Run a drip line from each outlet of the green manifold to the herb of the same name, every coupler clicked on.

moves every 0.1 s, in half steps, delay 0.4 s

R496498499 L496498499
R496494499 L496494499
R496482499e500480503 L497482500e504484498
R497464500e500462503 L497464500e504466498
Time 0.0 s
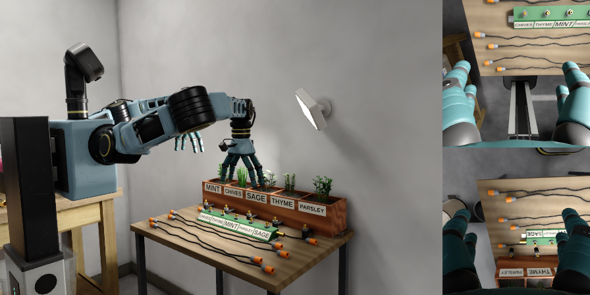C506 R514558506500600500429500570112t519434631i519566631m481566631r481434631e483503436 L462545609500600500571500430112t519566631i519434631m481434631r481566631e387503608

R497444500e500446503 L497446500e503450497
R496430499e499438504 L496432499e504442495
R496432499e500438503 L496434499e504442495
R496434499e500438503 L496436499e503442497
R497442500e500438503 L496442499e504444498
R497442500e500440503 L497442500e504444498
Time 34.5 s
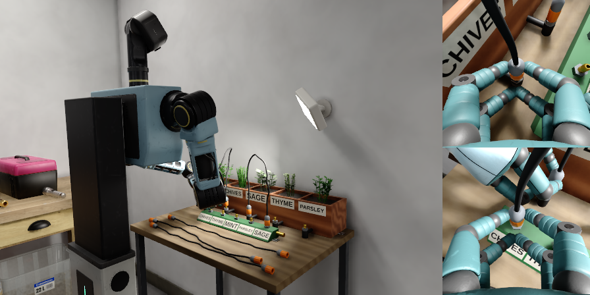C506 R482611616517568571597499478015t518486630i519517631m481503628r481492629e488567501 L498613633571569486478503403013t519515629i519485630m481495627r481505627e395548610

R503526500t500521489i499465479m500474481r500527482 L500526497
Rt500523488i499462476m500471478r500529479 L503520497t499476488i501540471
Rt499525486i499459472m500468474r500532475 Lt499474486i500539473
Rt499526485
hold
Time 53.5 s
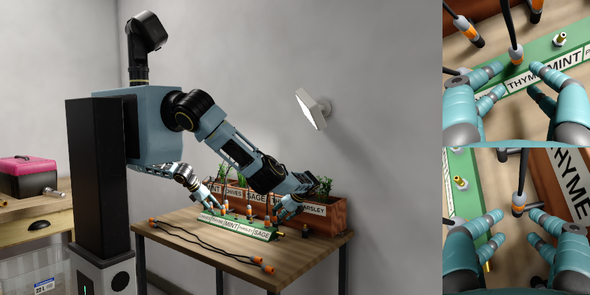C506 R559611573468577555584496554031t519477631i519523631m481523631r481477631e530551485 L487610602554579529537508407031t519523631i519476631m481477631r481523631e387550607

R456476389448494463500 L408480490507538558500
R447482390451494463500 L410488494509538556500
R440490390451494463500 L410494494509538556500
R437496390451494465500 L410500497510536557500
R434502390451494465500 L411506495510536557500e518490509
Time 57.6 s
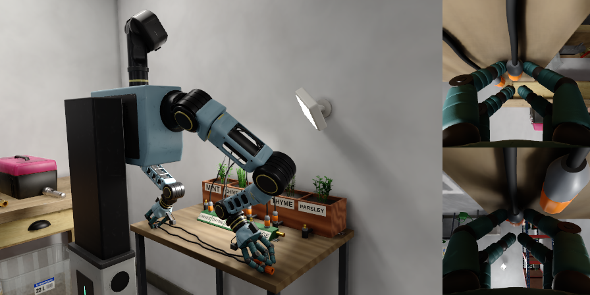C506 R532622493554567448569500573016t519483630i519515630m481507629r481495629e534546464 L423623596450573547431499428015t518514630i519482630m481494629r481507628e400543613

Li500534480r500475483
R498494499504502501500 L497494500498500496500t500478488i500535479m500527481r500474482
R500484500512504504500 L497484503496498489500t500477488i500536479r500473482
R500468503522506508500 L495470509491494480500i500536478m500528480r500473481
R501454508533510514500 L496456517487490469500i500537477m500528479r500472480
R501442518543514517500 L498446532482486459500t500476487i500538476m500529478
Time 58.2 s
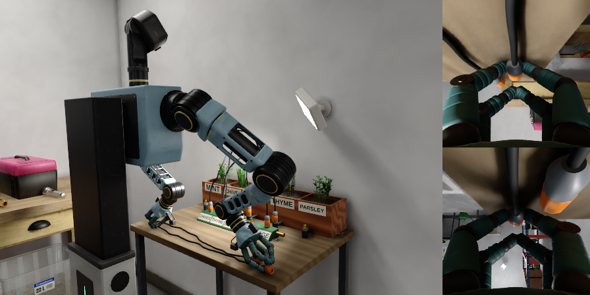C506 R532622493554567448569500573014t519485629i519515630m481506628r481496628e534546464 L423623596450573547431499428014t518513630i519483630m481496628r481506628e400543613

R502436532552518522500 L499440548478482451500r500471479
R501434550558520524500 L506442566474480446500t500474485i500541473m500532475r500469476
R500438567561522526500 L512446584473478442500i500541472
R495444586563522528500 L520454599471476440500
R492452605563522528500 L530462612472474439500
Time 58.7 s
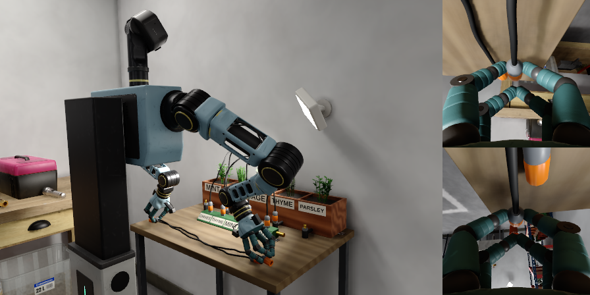C506 R532615495545580460574492567014t519485629i519515630m481506628r481496628e536539457 L423616599462585538436506424014t518513630i519483630m481496628r481505628e390536617

R487462621561524529500 L540470622474474440500
R480470636560524528500e509500518 L549476627475472441500
R474478646558524527500e508520535 L557482626477472443500
R469484653554522526500e508532548 L565488623479472447500
R466490653551522523500i500460472 L570492614480474448500
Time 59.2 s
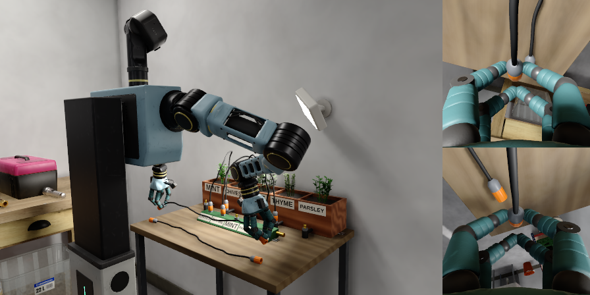C506 R531605511525596491585483550014t519485629i519515630m481506628r481496628e539526447 L427607617495599516453512413013t518513630i519483630m481496628r481506628e364518617

R462494652548522523500 L576496603482474452500
R456498652546522522500 L581500591484474453500
R453500650543522520500 L585502582487474456500e553530520
R450504650542522518500 L591504571488472457500
R449506649542524518500 L597506561488472457500
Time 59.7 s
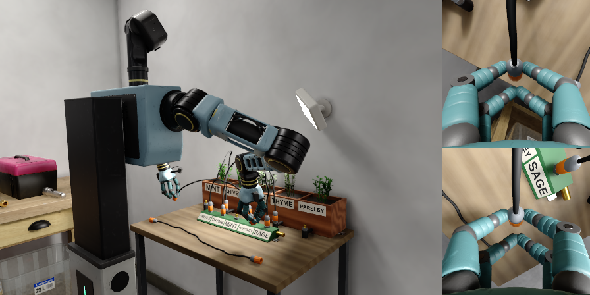C506 R525601541509597524594484529013t519485629i519515630m481506628r481496628e540530454 L440604640529596502474510404013t518513630i519483630m481496628r481506628e360514616

R450508645540524517500e460566584 L600506548490472458500
R453510632539524516500e455560577 L597508530489472460500
R460510609533522514500e456550564 L585508515492474465500
R470508581528520510500e458540546 L570506503494476469500
R481506552521514506500 L551504495498482477500
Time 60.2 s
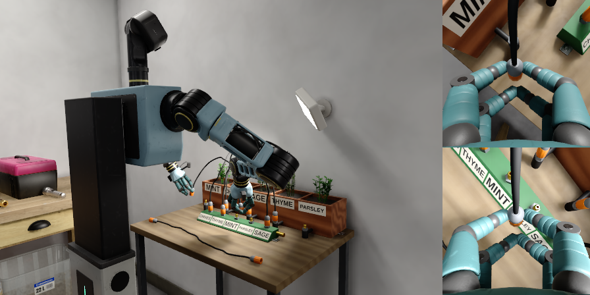C506 R516601572502587550599492510013t519485629i519515630m481506628r481496628e536543469 L458604656556583501494505400013t518513630i519483630m481496628r481506628e370520619

R489504527
R494504511506504502500
hold
R498500499
L501500496
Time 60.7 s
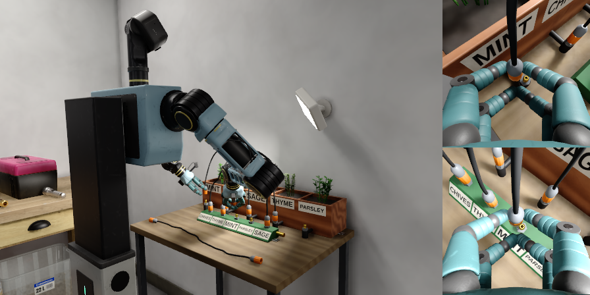C506 R510603591503576565600499496013t519485629i519515630m481506628r481496628e529553481 L473605660572569508511500401013t518513630i519483630m481496628r481506628e377528619

hold
hold
R501500496 L501498496
R503500497 L502498494
hold
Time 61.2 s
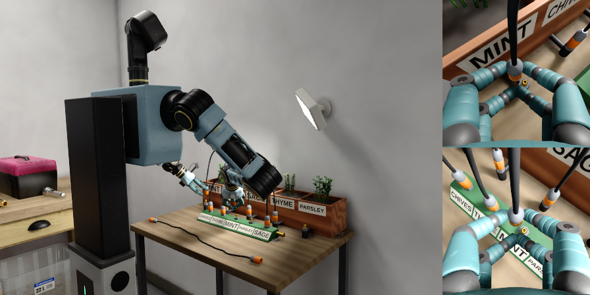C506 R509603592503575566600500495013t519485629i519515630m481506628r481496628e527554482 L474605660573568509512500401013t518513630i519483630m481496628r481506628e378529619

hold
hold
hold
R505502491 L496502489
R510506485501500498500 L495506481501500498500
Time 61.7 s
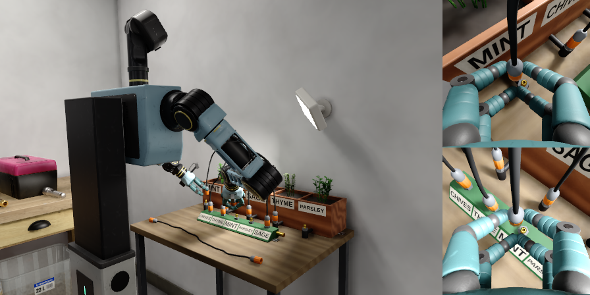C506 R510603592503575566600500495013t519485629i519515630m481506628r481496628e527554482 L474605659573568509512500401013t518513630i519483630m481496628r481506628e378529619

R515512479500500497500 L492512475503500500500
R516516480t500526487i500460471 L492516475504500498500
R514520483 L494518479
R509522489 L496520486
R503522493 L498522493
R501522496 L498522496
R500522497 L500522497
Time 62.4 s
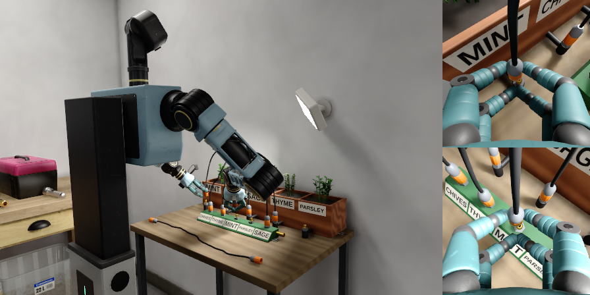C506 R512605590504575566600499495013t519485629i519515630m481506628r481496628e528553479 L473607657573568510512501401013t518513630i519483630m481496628r481506628e377529618

R500522497 L500522497
R500524497 L500522497
R500526497 L500524497
R500528497 L500526497t500475487i500541471
R500526500 L503526497
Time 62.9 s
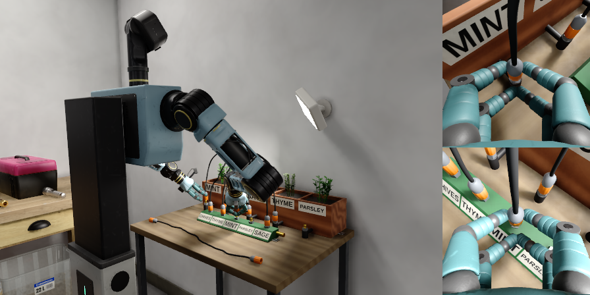C506 R513610589504575566600499495013t519485630i519514630m481506628r481496628e527554478 L473612655573567510512502401013t518513630i519483630m481496628r481506628e377532617

R500526500 L500526497
R500526500 L501528496
R500520500
Rt499527486i500461473 Lt500474485i500540473
hold
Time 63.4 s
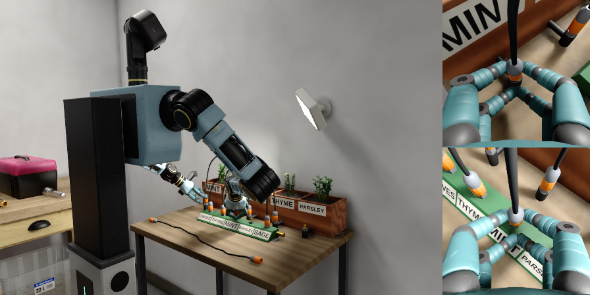C506 R513613588504574567600499495013t519485630i519514630m481506628r481496628e525555479 L473615655574566511513502401013t519513630i519483630m481496628r481506628e379536616

hold
R498510499 L500510497
R500502497 L500502497
R500498497 L500498497
R500496497 L500494497
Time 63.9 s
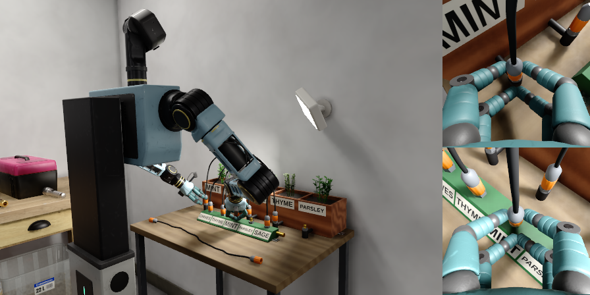C506 R513614589504573568600499495013t519485629i519514630m481506628r481496628e525556479 L473616655574566511513503401013t519512629i519483630m481496628r481506628e379537615

R500496497
R500496497
hold
hold
hold
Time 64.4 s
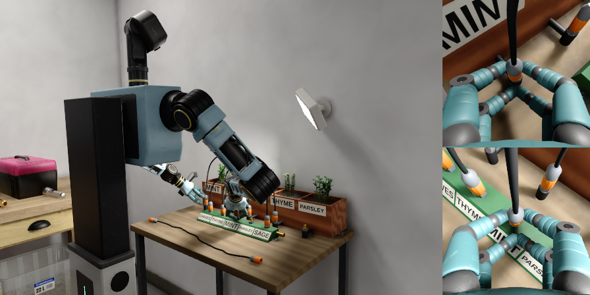C506 R513614589504575567600499495013t518485630i519514630m481506628r481496628e525556479 L473616655574567511512502401013t519512629i519483630m481496628r481506628e379536616

hold
L500494497
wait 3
Rt500514494i500478489m500482490r500518489 Lt500486494i500523490m500518490r500482490
Rt501500500i500499500m500499500r500499500 Lt501500500i500500499m500499500r500499500
Rt500498500i500502500m500502500r500498500 Lt500502500i500498500m500498500r500502500
Rt500496500i500504500m500504500r500496500 L500496497t500504500i500496500m500496500r500504500
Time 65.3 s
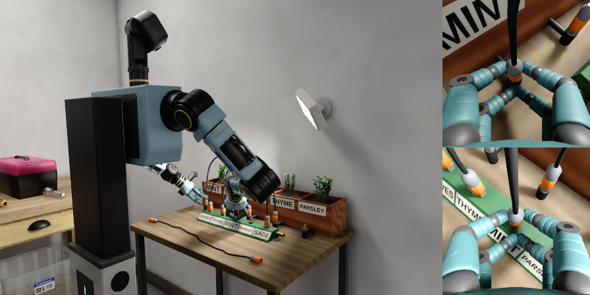C506 R513613589504575566600499495013t518485630i519514630m481506628r481496628e525556479 L473616655573567510512502401013t519513629i519483630m481496628r481506628e378535616

Rt500493500i500507500m500511501r500488501 Lt500508500i500493500m500488501r500511501
Rt500492501i500507500m500513502r500486502 Lt500509501i500492500m500486502r500513502
Rt500497501i500504501m500511502r500487502 Lt500505501i500497500m500488502r500512502
Rm500508501 Li500501500m500492501
R499496489497498497500r500495501e510492500 L493496497502502504500r500504501
R499490476493494497500 L479490494502504510500
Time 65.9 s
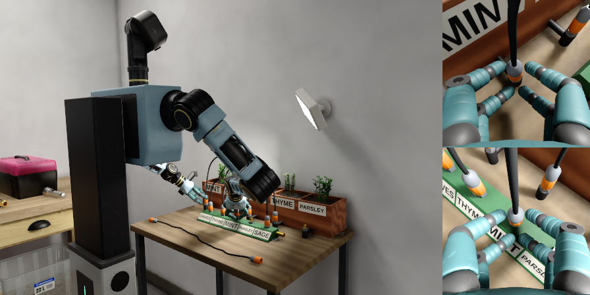C506 R513613589504575566600499495026t518478630i519520630m481513629r481488629e525555479 L473615655573567510512502401026t519520630i519477631m481488629r481513629e378535616

R499480453483490492500 L462480490504506521500t500501500r500502500
R503468430474484487500 L443472482505508532500m500499500e483418530
R505460409464478484500 L427464472508510545500r500501500e477406528
R507458393455472479500 L415460462509512556500e468408518
R511460385449468477500 L412460449509514562500
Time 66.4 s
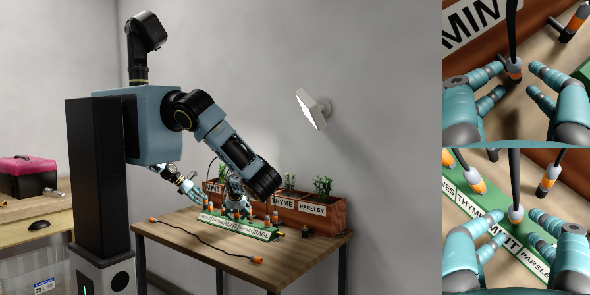C506 R513612586504577564600497497030t518477631i519523631m481523631r481477631e528554477 L470614655570570510510503401030t519523631i519476631m481477631r481522631e377532617

R514466385446466474500 L416462442511516566500
R515474386443466475500 L424466435513516567500
R517484387443466475500 L431472429511516568500
R518494386443466475500 L436478423511518568500
R518502386445468473500 L440486418511518568500
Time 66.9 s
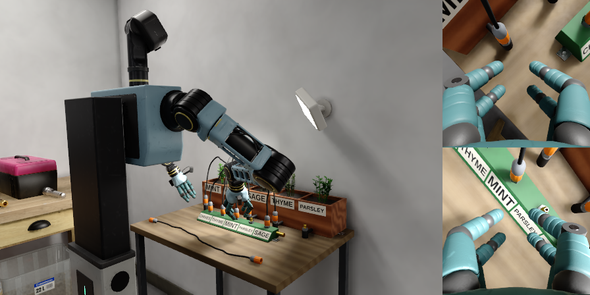C506 R514605568506590544598486515030t518477631i519523631m481523631r481477631e534546472 L456608648547588509500510400031t519524631i519476631m481477631r481523631e372517621

R517508387443468472500e512482502 L441494417513518567500e553500517
R517516387443468472500 L443502415513518567500e570506518
R514522390443468472500 L443510418513520567500
R513528392443470472500 L443518421511520568500
R509532397443470472500 L445526425511520568500
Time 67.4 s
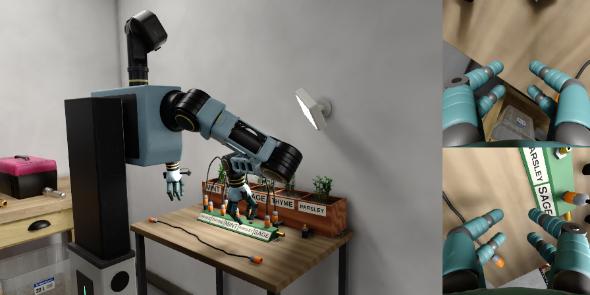C506 R518604545517598512588479543030t518477631i519523631m481523631r481477631e539539470 L442604634505599513483514402031t519524631i519476631m481477631r481523631e372513621

R508536404443470472500 L447532432513520567500
R506536417446472474500 L451536440512518564500
R503534433449474477500 L457536452512518558500
R502530450457478480500 L466532465509514549500e584548478
R501522467467482484500 L475528477507512539500e569538479
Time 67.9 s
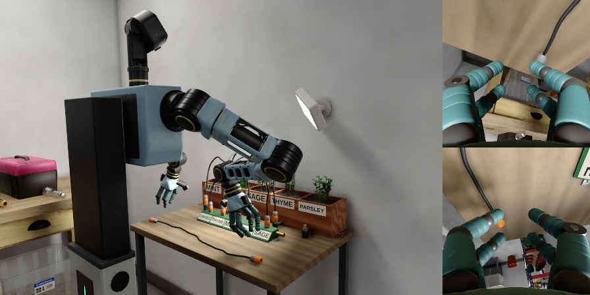C506 R521608523537591481572485568030t518477631i519523631m481523631r481477631e539539470 L430607618463590523465510407031t519524631i519476631m481477631r481523631e386516624

R501514480479488488500 L483520486504508527500
R500506490488494493500
hold
L498500499502500501500
R498500499
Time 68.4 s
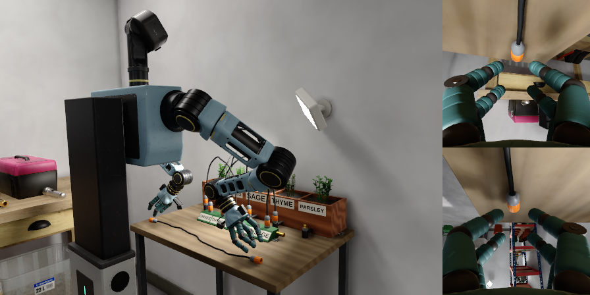C506 R523614512554576463559498581030t518477631i519523631m481523631r481477631e536544475 L422614611437570534453501412031t519524631i519476631m481477631r481523631e404526621

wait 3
R497500500 L498500499
R497502500 L497500500
hold
hold
L498500499
hold
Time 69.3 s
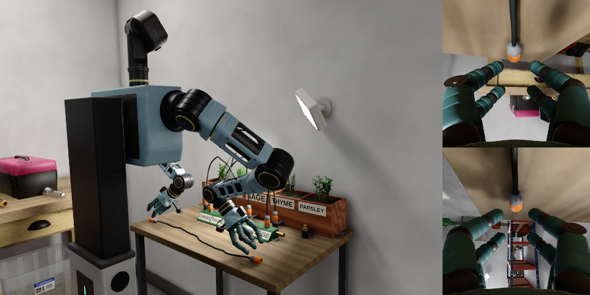C506 R523615511556573461557500582030t518477631i519523631m481523631r481477631e536545477 L421615610435567535452500412031t519524631i519476631m481477631r481523631e407528620

hold
R505508494 L491510505500502500500
R512520489 L484520510
R513530487 L483530512500504500500
R512534489t500505500i500494500m500496501r500505500 L485536509t500495500i500504500m500504500r500496500
R506532492499500502500 L491532505
R501526496t500505500i500494500m500496500r500505500 L496528502m500504500r500496500
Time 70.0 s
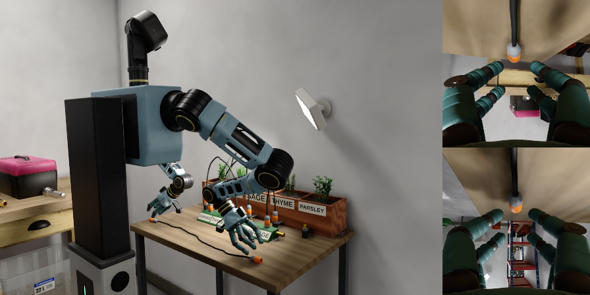C506 R523615511556573461557500582030t518477631i519523631m481523631r481477631e535545477 L421615611435567535452500412031t519524631i519476631m481477631r481523631e407528620

R500516497t500505500i500494500m500495500r500505500 Lt500495500i500504500m500504500r500496500
Rt500505500i500494500m500494500r500505500 Li500504500m500504500r500496500
Rt500499500i500499500r500505500 Lt500495500m500504500r500496500
Rt500499500m500495500r500505500 L498500499t499500500i500499500m500504500r500496500
Rt500501500i500497499r500502500 Lt500501500m500504500r500496500
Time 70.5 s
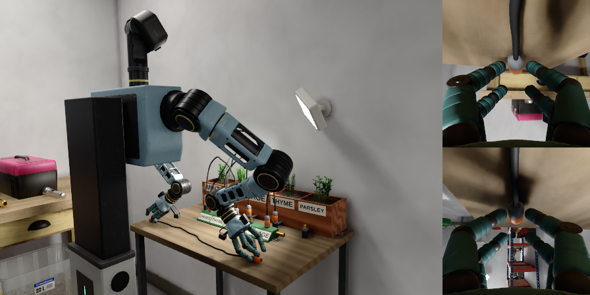C506 R525622509556573461557500582020t518481631i519518631m481520631r481481631e535546476 L419621613435567536451500413023t519519631i519480631m481480631r481520631e407531619

Rt500513495i500481492m500484493r500515493 Li500499500m500504500r500496500
Rt500524489i500466481m500470482r500529482 Lm500504500r500496500
Rt500530483i500458470m500464472r500536473 Lt500494498i500509497m500507497r500493497
Rm500469476r500531476 Lt500482492i500526489m500522488r500477488
Ri500458469 Lt500498500i500502500m500502500r500498500
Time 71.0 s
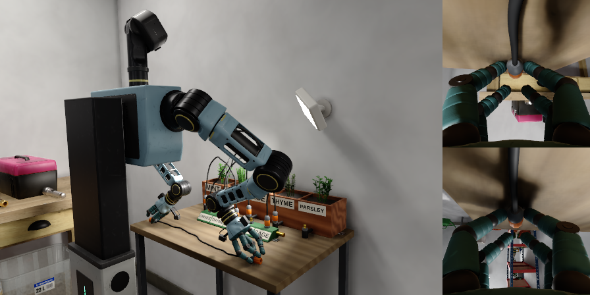C506 R525623509556573461557501582018t518482631i519517632m481513631r481488631e534547476 L419622613435567536451500413020t518517631i519481631m481486631r481514631e407531619

Lt500489496i500518493m500513494r500487494
Lt500479489i500533481m500527482r500473482
Lt500473484i500540473m500534473r500466473
Lm500532474
R498496499503502500500 L498496499501500496500i500540473m500533474
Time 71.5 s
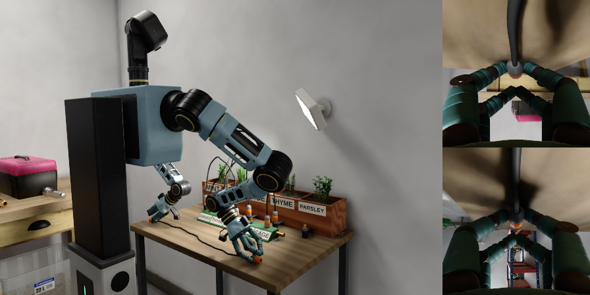C506 R525623509556573461557501582013t518485630i519515631m481505628r481495627e534547476 L419622613435567536451500413015t519514630i519483630m481494628r481506628e407531619

R501490498507504503500 L498488499500498490500
R504480498514508509500 L498478499499494479500
R510468498523512513500e527460457 L500466497499490466500
R517458495530516520500 L501458498498486455500
R525452497538518523500 L508452499498482445500
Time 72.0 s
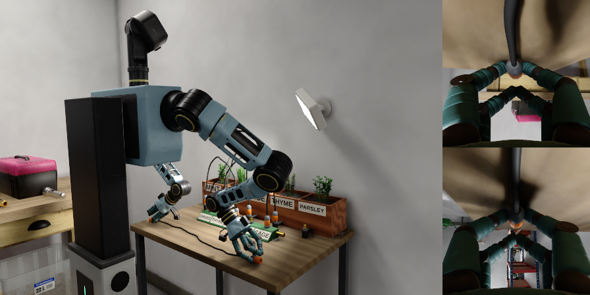C506 R525623509555573461557500582013t518485630i519515631m481505628r481495627e534547476 L419622613436567537451500413013t519513629i519483630m481495628r481505628e407531619

R536450501543520527500 L515452497498480439500
R544452502545522527500 L524452496496480435500
R555454506547524528500 L536456493494478434500
R561458511547524528500 L546458491493478435500e411460489
R569462517547524528500 L560464487493478435500
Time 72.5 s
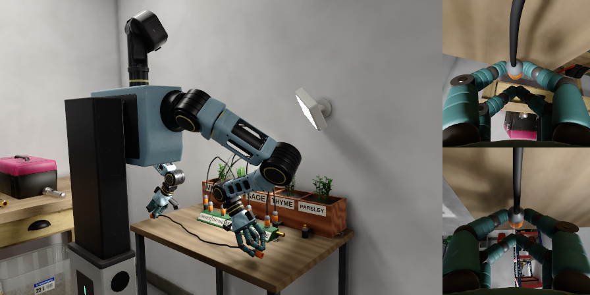C506 R528617509545584469564494576013t518485630i519515631m481505628r481495627e539539467 L419616613451581532458510410013t519513629i519483630m481495628r481505628e394524623

R576466523550524527500 L573468480493478435500
R583472531550524527500 L591472471493478435500
R588476538550524527500 L608476462490476436500t500475486i500541472
R589480546548522526500 L623480453491478438500
R587484552547522525500 L634482446490478443500e554528510
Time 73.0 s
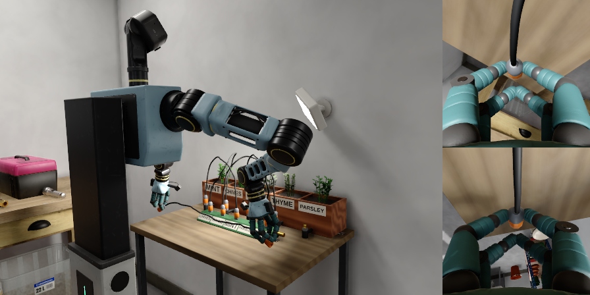C506 R537609511523597492577486562013t518485630i519515631m481505628r481495627e541522449 L428608611487596525480522405013t519513629i519483630m481496628r481505628e375515622

R580488554544520522500 L637486442492480450500
R573490556540520520500 L638488437492480452500
R563494559536518519500 L639490433493482458500
R555496560533516516500 L639492430495482462500e607558492
R548500562530514517500 L638494429494484467500e610568479
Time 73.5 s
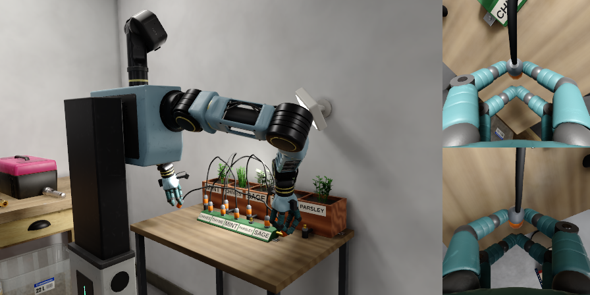C506 R554604520505597522589485544013t518485630i519515631m481505628r481495627e539514442 L450603604524595521504520402013t519513629i519483630m481496628r481505628e375517621

R543500561529514515500 L639494430494484469500e600586460
R539502563527512514500 L640496428494484472500e588604440
R532502565528512513500 L639496430496484473500e583612420
R528504567527512511500 L639500433496482476500e581612401
R523504570526512513500 L640502436496482479500e585598392
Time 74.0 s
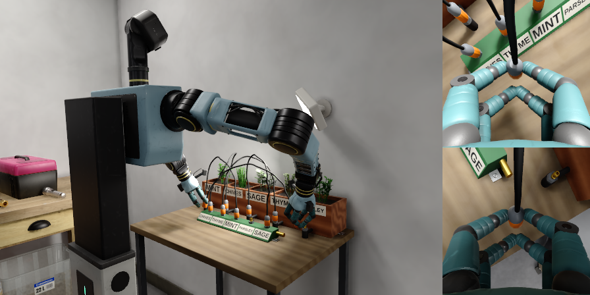C506 R566603533496589545595489529013t518485630i519515631m481505628r481495627e541518446 L479601592547586522522513403013t519513629i519483630m481496628r481505628e394528621

R519506569526512513500 L634506446497480482500e585580386
R513508567524512512500 L624512459497480485500e586554394
R507508558522510510500 L603514475497482487500e572534411
R502506545518508507500t500527485i500457468 L574514491496486492500e551522428
R497504529512506504500 L545512498498490496500e530516447
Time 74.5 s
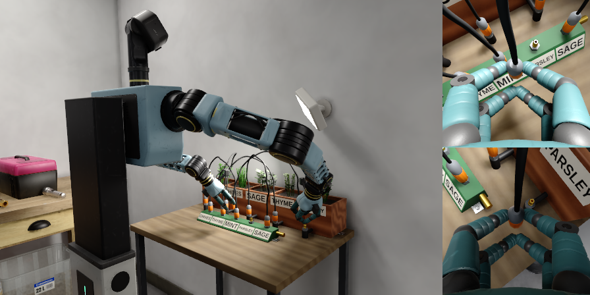C506 R574604546492579561598495520013t518485630i519515631m481505628r481495627e542525454 L507601580558578525534505406013t519513629i519483630m481496628r481505628e412548607

L520510501
R496500505
hold
L498500499
Lt500476487i500541471
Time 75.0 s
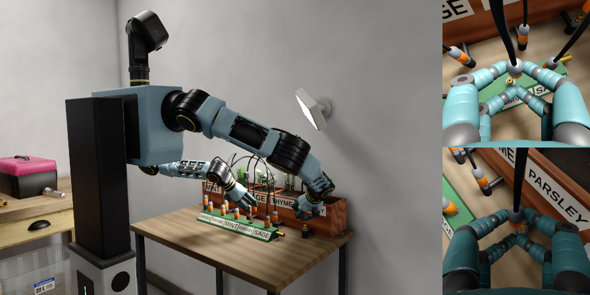C506 R576605557491569572599500513013t518485630i519515631m481505628r481495627e541532461 L528603576560574530545501411013t519513629i519483630m481496628r481505628e424556590

hold
hold
R496496502
R495494503
hold
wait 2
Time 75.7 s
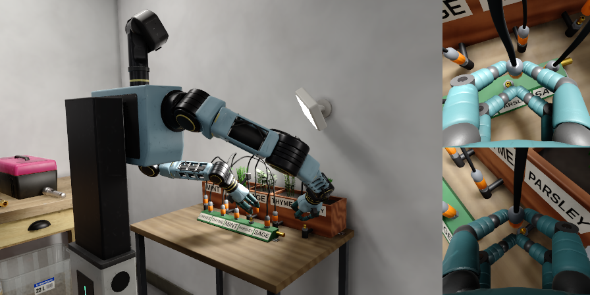C506 R576605558491568573599500512013t518485630i519515631m481505628r481495627e541533462 L529603576560574531546500411013t519513629i519483630m481496628r481505628e425556588

hold
R504502495501500498500 L487502503502500501500
R509506492 L479506504503500503500
R514512489501500496500 L472512506505500504500
R514516489 L472516506505500504500
R512520489501500496500 L478520505
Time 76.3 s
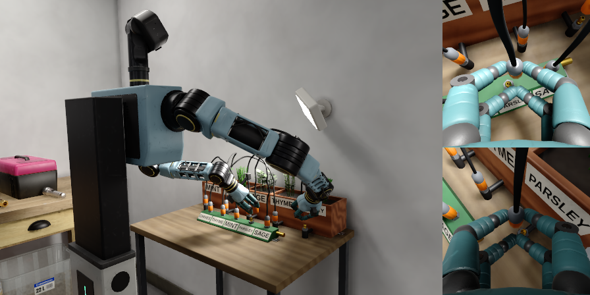C506 R576605558491568573599500512013t518485630i519515631m481505628r481495627e541533462 L529604576560574531546501411013t519513629i519483630m481496628r481505628e425556588

R506522492 L485522503
R503522497 L492522501502500501500
R498522499 L494522501
R497522500 L497522500
R497522500e499510517 L497522500
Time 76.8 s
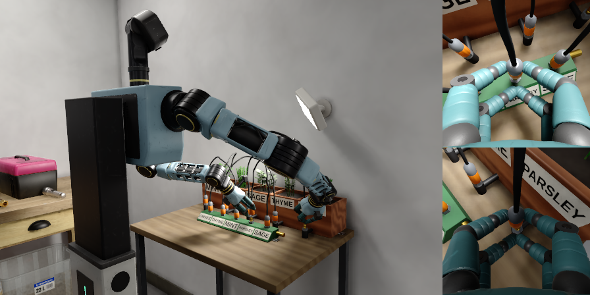C506 R579608556492568573599498512013t518485630i519515631m481505628r481495627e540535463 L524607577558574533546504411013t519513629i519483630m481496628r481505628e422558589

R497522500 L497522500i500541470
R497524500 L497524500
R497524500 L497526500
R496526502 L499526502
R497526500 L499526502
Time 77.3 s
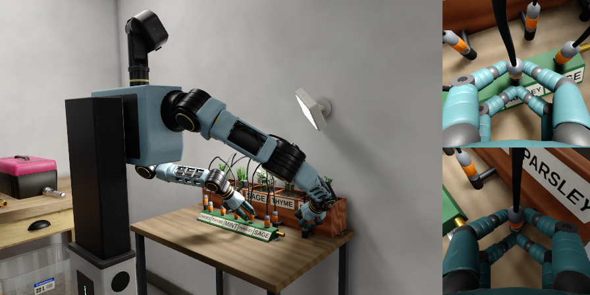C506 R579613557493567573599498512013t518485630i519515631m481505628r481495627e539538465 L524611577558574533546505411013t519513629i519483630m481496628r481505628e422558588

R497526500 L499524502
Rt500526487 L499520502
Rt500527485i500458469 L499520502t499474485i500540473
hold
hold
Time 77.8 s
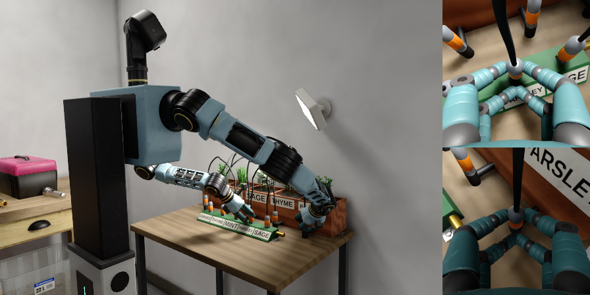C506 R579616556493567574599497512013t519485630i519515631m481505628r481495627e538540468 L524614577559574534546505411013t519513629i519483630m481496628r481505628e422559586

R497508500 L497510500e503496505
R497500500 L497504500
R497496500 L497498500
R497494500 L497496500
R497494500 L497496500
hold
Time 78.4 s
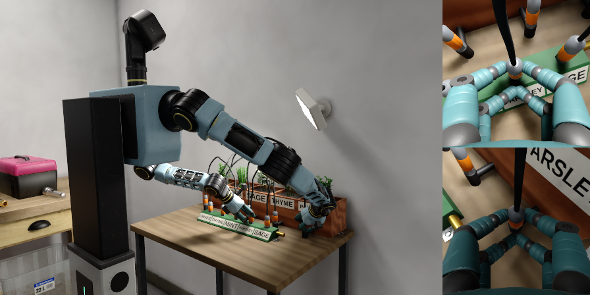C506 R579616556493566574599497512013t519486629i519515631m481505628r481495627e538540468 L524614577559573534546505411013t519513629i519483630m481496628r481505628e422559586

R496494499
hold
hold
hold
Rt500515494i500476488m500483490r500517490 Lt500486494i500523490m500518489r500481489
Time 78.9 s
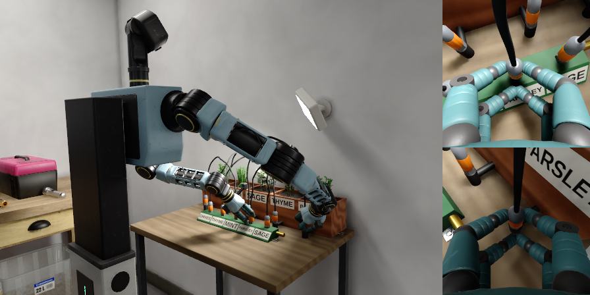C506 R579615556493568573599497512013t519486630i519515631m481505628r481495627e539539467 L524614577558574534546505411013t519513629i519483630m481496628r481505628e422559587

Rt501500500i500499500m500499500r500499500 Lt501500500i500501500m500499500r500499500
Rt500498500i500502500m500502500r500498500 Lt500502500i500498500m500498500r500502500
R497496500t500496500i500504500m500504500r500496500 Lt500504500i500496500m500496500r500504500
Rt500492500i500507499m500512501r500490501 Lt499508500i500493500m500488501r500513501
Rt500492501i500507499m500513502r500488502 Lt499510501i500492500m500487502r500514502
Rt500496500i500504499m500512502r500488502 Lt500505501i500496500m500488502r500512502
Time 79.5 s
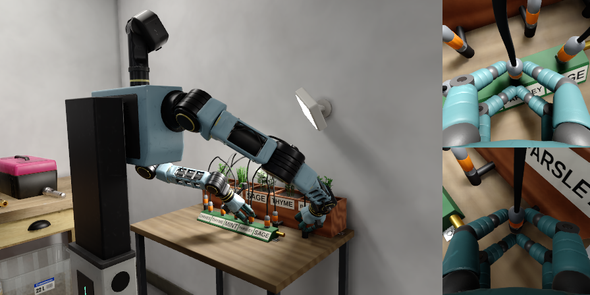C506 R579615556493568573599497512016t519484630i519517632m481506628r481493628e539539466 L524614577558575534546505411016t519514630i519482631m481493629r481506629e422559587

Rt500500501i500501500m500508502r500492502 Li500501500r500507501
R498494490t500501500r500495501 L488494496m500495500r500504500
R499488473m500503501r500497501 L474488487m500497500
R502476450 L453478475e460520496
R503466423 L431468462r500501500
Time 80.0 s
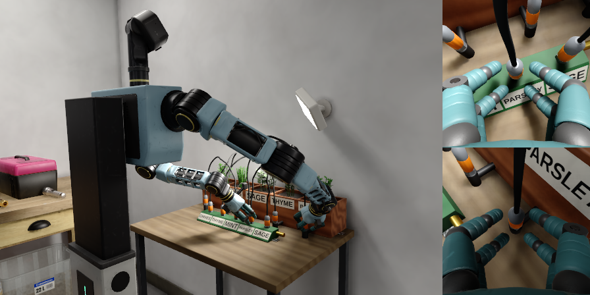C506 R579615556493568573599497512032t519476630i519524631m481519630r481481630e539539466 L524614577558575533546505411033t518524631i519474631m481480630r481520631e422558587

R506456404 L415460452t500501500
R506454394r500499500 L405454449
R505456399 L408458451
R505464411 L417464456
R503472436 L438476468
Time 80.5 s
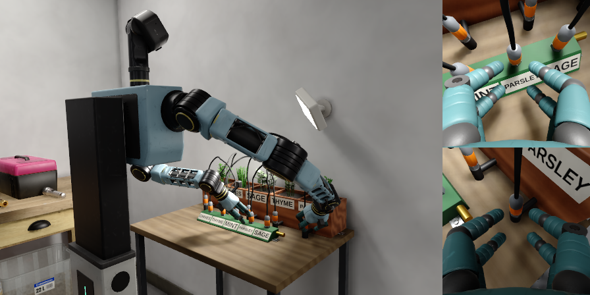C506 R580612548493568573599497512030t519477631i519524631m481523631r481477631e539536460 L517610573558575533545504411030t519523631i519477631m481477631r481523631e417561587

R502482463 L462486480
R500492484
hold
L497498500
hold
